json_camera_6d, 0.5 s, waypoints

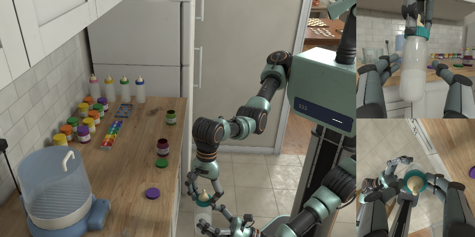R 79 250 968, -2 91 40, -80 -26 54, 40, tips 0 -31 145, 12 26 146, -12 27 146. L 90 312 996, -90 -42 9, 29 -44 85, 68, tips 0 43 146, 12 -42 147, -12 -42 146. Camera 1753, 0 -86 -51
{"right": {"position": [0.079, 0.250, 0.968], "rotation": [-0.595, 0.312, -0.741, -0.803, -0.258, 0.537], "gripper": 0.040, "thumb": [0.000, -0.031, 0.145], "index": [0.012, 0.026, 0.146], "middle": [-0.012, 0.027, 0.146]}, "left": {"position": [0.090, 0.312, 0.996], "rotation": [0.317, -0.792, -0.522, 0.286, -0.444, 0.849], "gripper": 0.068, "thumb": [0.000, 0.043, 0.146], "index": [0.012, -0.042, 0.147], "middle": [-0.012, -0.042, 0.146]}}

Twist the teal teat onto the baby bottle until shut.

{"right": {"position": [0.078, 0.251, 0.970], "rotation": [0.109, 0.273, -0.956, -0.994, 0.026, -0.106], "gripper": 0.026, "thumb": [0.000, -0.007, 0.138], "index": [0.012, 0.007, 0.140], "middle": [-0.012, 0.008, 0.140]}, "left": {"position": [0.090, 0.311, 0.996], "rotation": [0.316, -0.793, -0.521, 0.286, -0.444, 0.849], "gripper": 0.069, "thumb": [0.000, 0.044, 0.146], "index": [0.012, -0.042, 0.147], "middle": [-0.012, -0.042, 0.147]}}
